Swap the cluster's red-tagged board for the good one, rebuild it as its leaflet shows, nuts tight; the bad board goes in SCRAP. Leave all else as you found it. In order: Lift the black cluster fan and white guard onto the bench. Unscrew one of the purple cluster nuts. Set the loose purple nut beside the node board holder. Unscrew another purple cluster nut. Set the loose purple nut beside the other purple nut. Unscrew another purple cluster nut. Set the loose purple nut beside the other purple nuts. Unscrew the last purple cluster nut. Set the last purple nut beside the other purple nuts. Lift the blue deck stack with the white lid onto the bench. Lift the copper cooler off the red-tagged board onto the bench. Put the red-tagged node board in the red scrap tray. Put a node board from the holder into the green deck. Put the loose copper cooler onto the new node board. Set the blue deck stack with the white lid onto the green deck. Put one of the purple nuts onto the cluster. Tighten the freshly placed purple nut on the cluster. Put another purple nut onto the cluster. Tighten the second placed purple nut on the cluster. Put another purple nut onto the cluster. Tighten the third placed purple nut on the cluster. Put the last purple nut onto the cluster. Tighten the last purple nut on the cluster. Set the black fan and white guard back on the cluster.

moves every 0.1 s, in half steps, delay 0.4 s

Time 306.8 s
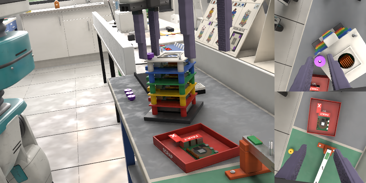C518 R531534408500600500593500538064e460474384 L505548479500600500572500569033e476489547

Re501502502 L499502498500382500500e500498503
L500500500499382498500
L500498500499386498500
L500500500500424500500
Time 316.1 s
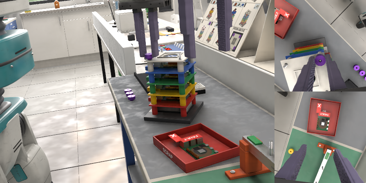C518 R531534408500600500593500538064e460474384 L505548479500600500411500546025e476490547

L498500501501616502500e500498497
L498500501501618502500
L498500501500618500500
L498500501500616500500
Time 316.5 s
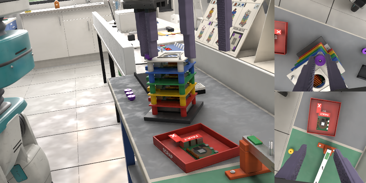C518 R531534408500600500593500538064e460474384 L505548479501600500447500585025e476490548

L498500501501616502500e499494498
L498500501501618502500
L498500501500618500500
L498500501500618500500
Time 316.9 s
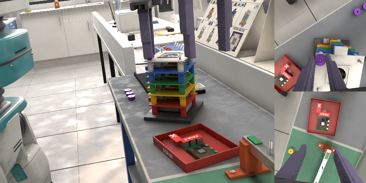C518 R531534408500600500593500538064e460473384 L505548478500600500532500595025e476490548

L498500501502616499500
L498500501502616499500e499494498
L498500501500618500500
L498500501500618500500
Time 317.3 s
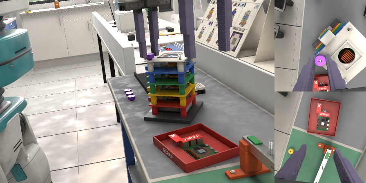C518 R531534408500600500593500538064e460473384 L505548478500600500594500535025e476490548

L500500503500616500500
L500500503500616500500e500494500
L500500500500618500500
L500500500500618500500
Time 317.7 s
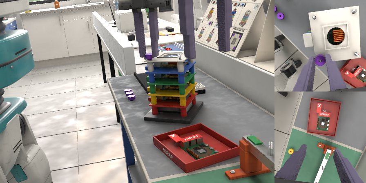C518 R531534408500600500593500538064e460474384 L505548478500600500586500450025e476489548

L500500500500616500500
L500500500500616500500e500496500
L500500500500618500500
L500500500500618500500
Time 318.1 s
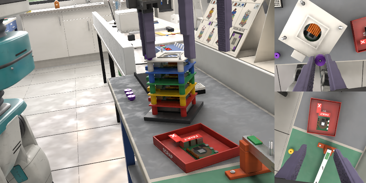C518 R531534408500600500593500538064e460474384 L505548479500600500516500401025e476489548

L500500500500598500500
L500500500500554500500
hold
hold
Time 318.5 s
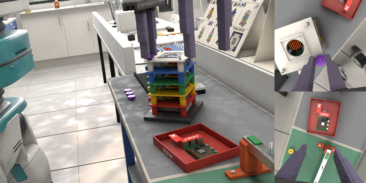C518 R531534408500600500593500538064e460473384 L505548479500600500434500425025e476489548

hold
hold
hold
L500502500
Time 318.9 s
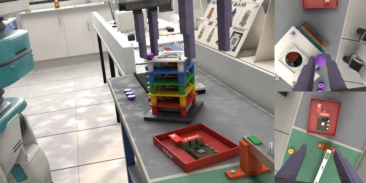C518 R531534408500600500593500538064e460474384 L505548479500600500412500452025e476490547

hold
hold
L500502500500500500515
L500502500500500500509
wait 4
L500500500500482500500
L500500500500436500500e500494500
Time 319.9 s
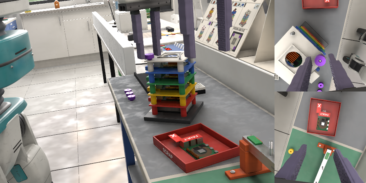C518 R531534408500600500593500538064e460474384 L505548479500600500412500452040e476490547

L500500500500400500500
L500498500500386500500
L500500500500382500500e500498500
L500500500500382500500
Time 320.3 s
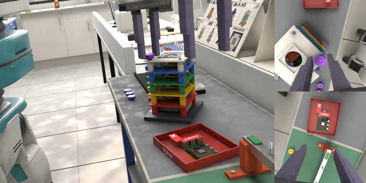C518 R531534408500600500593500538064e460474384 L505548479500600500415500447034e476490547

L500500500502384499500
L498500501502384499500
Re501500502 L500500500500382500500e500496500
L500500500500382500500
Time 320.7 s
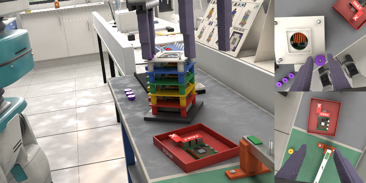C518 R531534408500600500593500538064e460473384 L505548479500600500480500402034e476489548

L500500500500384500500
L500500500500384500500
L500500500500382500500e500496497
L500500500500382500500
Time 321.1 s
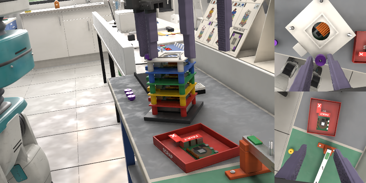C518 R531534408500600500593500538064e460474384 L504548479500600500563500422034e476490548

L500498500500384500500
L500498500500384500500
L500500500500382500500e500498500
L500500500500382500500
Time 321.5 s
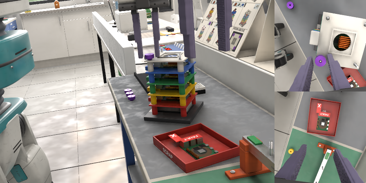C518 R531534408500600500593500538064e460474384 L504548479500600500600500499034e476490547

L500500500500384500500
L500502500500384500500e500500500
L500500500500382500500
L500500500500382500500
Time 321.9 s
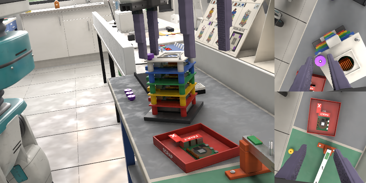C518 R531534408500600500593500538064e460474384 L505548479500600500564500577034e476490547

Re498500501 L500500500498384501500e500500503
L500498500499384498500
L500498500500402500500
L499500498500446500500
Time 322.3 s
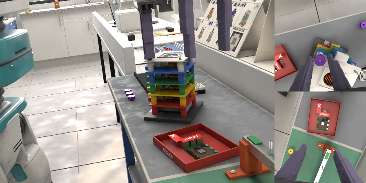C518 R531534408500600500593500538064e460473384 L505548479500600501481499598034e476490547

hold
hold
L500500500500500500495
hold
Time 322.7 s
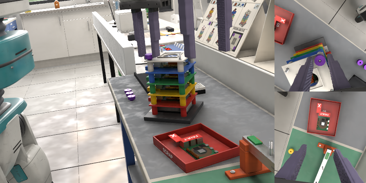C518 R531534408500600500593500538064e460473384 L505548479500600500415500552034e476490547

L500500500500500500495
L500500500500502500495
hold
hold
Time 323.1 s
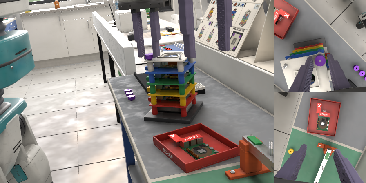C518 R531534408500600500593500538064e460473384 L505548479500600500411500546034e476490547

hold
hold
L498500501500500500495
hold
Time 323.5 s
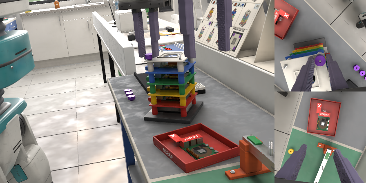C518 R531534408500600500593500538064e460473384 L505548479500600500411500546029e476490547

L498500501500502500495
L498500501500540500500
L498500501500586500504e500498503
Re502506499 L498500501500610500500
L498500501500618500500
L498500501500620500500e500496500
